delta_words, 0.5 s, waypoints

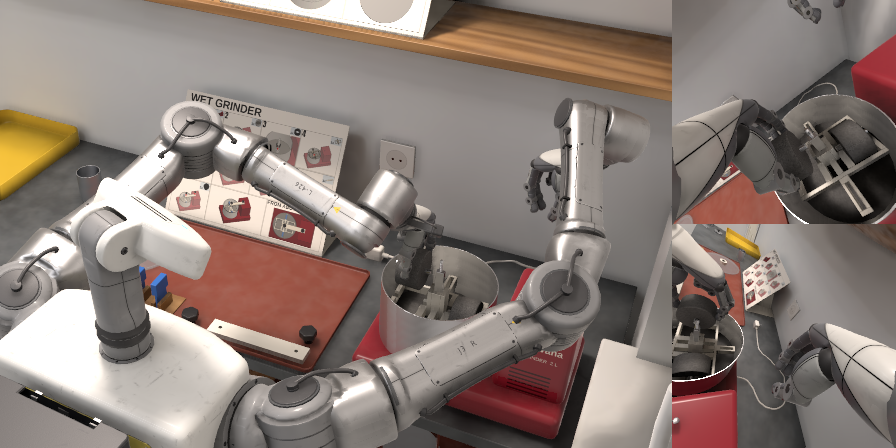R 384 879 1252, 0 100 0, -51 0 86, 20, tips 16 33 134, 26 69 135, 7 69 135, -11 43 72. L 153 972 1216, 1 100 1, -44 1 -90, 66, tips 12 -9 134, 26 -91 136, 7 -92 135, -11 -46 60. Base. Camera 1197, 0 59 81, 100 -1 0

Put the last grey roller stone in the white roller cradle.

R near 1t501500500i500501500m500500500r500500500 L down 16 tipaway 0 close 15t503462493i499520498m499519496r500501501
